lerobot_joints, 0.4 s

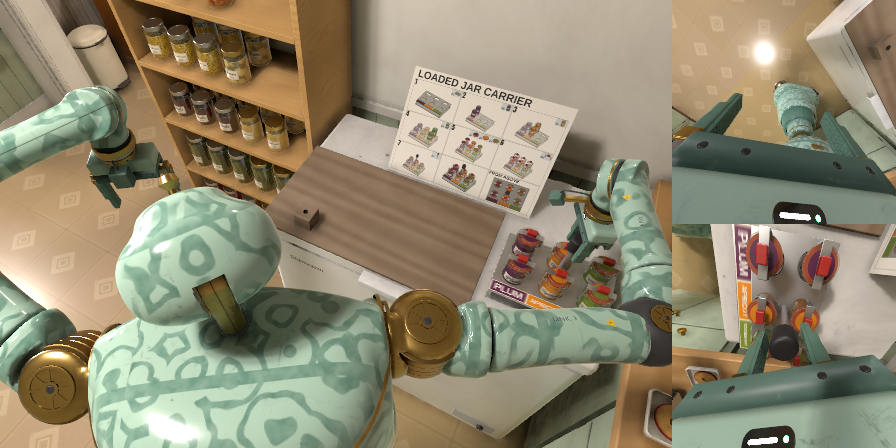R joints 101 101 -94 87 -126 110 -127, 298 -655 164, 0 0 -100, 97 -23 0, 46. L joints 134 47 -107 110 153 -112 96, 420 218 328, 0 0 -100, 0 -100 0, 110. Torso joints 349. Base. Camera -171 -121 968, 60 -3 -80, -10 -99 -4
{"right_j1.pos": 100.9, "right_j2.pos": 101.4, "right_j3.pos": -94.5, "right_j4.pos": 86.5, "right_j5.pos": -126.2, "right_j6.pos": 109.6, "right_j7.pos": -126.9, "right_grip.pos": 41, "left_j1.pos": 133.6, "left_j2.pos": 47.3, "left_j3.pos": -107.2, "left_j4.pos": 109.9, "left_j5.pos": 153.4, "left_j6.pos": -112.5, "left_j7.pos": 96.2, "left_grip.pos": 100, "t1.pos": 349.3, "forward.pos": 0.0, "left.pos": 0.0, "turn_left.pos": 0.0}

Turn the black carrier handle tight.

{"right_j1.pos": 100.8, "right_j2.pos": 101.4, "right_j3.pos": -94.5, "right_j4.pos": 86.7, "right_j5.pos": -126.1, "right_j6.pos": 109.5, "right_j7.pos": -126.8, "right_grip.pos": 18, "left_j1.pos": 133.6, "left_j2.pos": 47.3, "left_j3.pos": -107.2, "left_j4.pos": 109.9, "left_j5.pos": 153.4, "left_j6.pos": -112.5, "left_j7.pos": 96.2, "left_grip.pos": 100, "t1.pos": 349.3, "forward.pos": 0.1, "left.pos": 0.0, "turn_left.pos": 0.0}
